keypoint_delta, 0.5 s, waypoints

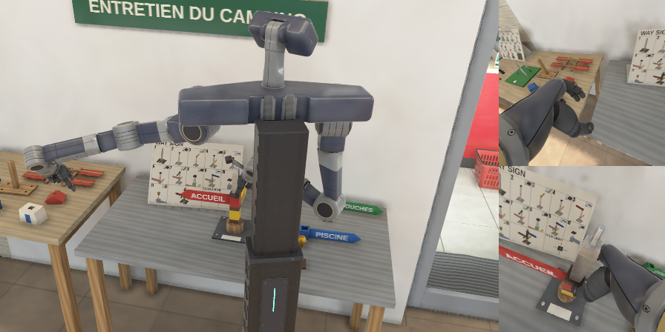R -16 1004 1613, -35 93 6, 20 1 98, 36, tips 15 19 124, 23 70 126, 6 70 125, -10 43 56, -22 41 51. L -630 899 1472, 38 90 20, 47 0 -88, 56, tips 15 -12 125, 24 -82 125, 6 -83 125, -10 -40 66, -21 -40 59. Base. Camera 1938, 1 48 88, 100 -3 0

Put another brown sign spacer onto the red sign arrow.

R503494500496499480505499519t500489500i500514500m500513500r500500503l500498503 L500500500502500496498500504t500500500i500499500m500500500r500500500l500500500 B500500500
